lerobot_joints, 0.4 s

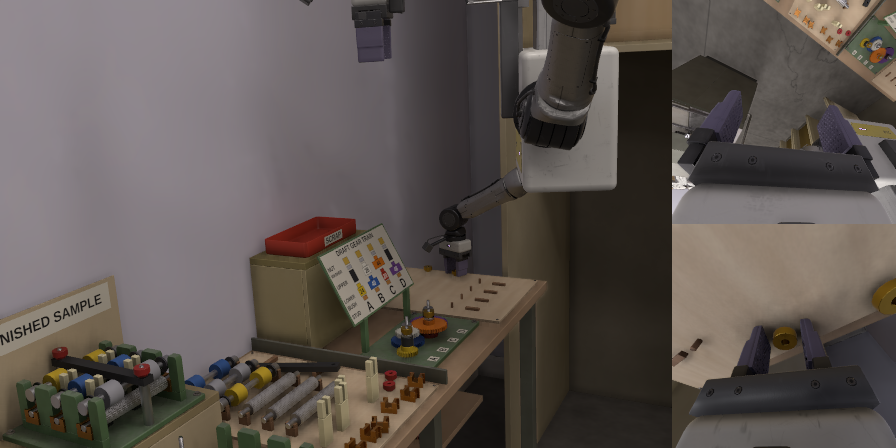R joints -14 53 1 63 62 -61 -70, 253 -675 17, 0 0 -100, 70 -71 0, 40. L joints 12 125 12 104 130 -103 19, 327 461 729, 0 0 -100, 0 -100 0, 94. Torso joints 498. Base. Camera 173 1678 756, 18 -95 -23, -98 -17 -7
{"right_j1.pos": -14.4, "right_j2.pos": 52.5, "right_j3.pos": 0.8, "right_j4.pos": 62.7, "right_j5.pos": 61.6, "right_j6.pos": -61.4, "right_j7.pos": -69.8, "right_grip.pos": 42, "left_j1.pos": 12.3, "left_j2.pos": 124.9, "left_j3.pos": 11.7, "left_j4.pos": 103.9, "left_j5.pos": 130.5, "left_j6.pos": -103.1, "left_j7.pos": 18.5, "left_grip.pos": 100, "t1.pos": 498.0, "forward.pos": 0.0, "left.pos": 0.0, "turn_left.pos": 0.0}

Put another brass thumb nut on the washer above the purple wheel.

{"right_j1.pos": -14.4, "right_j2.pos": 52.5, "right_j3.pos": 0.8, "right_j4.pos": 62.7, "right_j5.pos": 61.7, "right_j6.pos": -61.4, "right_j7.pos": -69.8, "right_grip.pos": 0, "left_j1.pos": 12.3, "left_j2.pos": 124.9, "left_j3.pos": 11.7, "left_j4.pos": 103.8, "left_j5.pos": 130.5, "left_j6.pos": -103.0, "left_j7.pos": 18.5, "left_grip.pos": 100, "t1.pos": 498.0, "forward.pos": 0.0, "left.pos": 0.0, "turn_left.pos": 0.0}
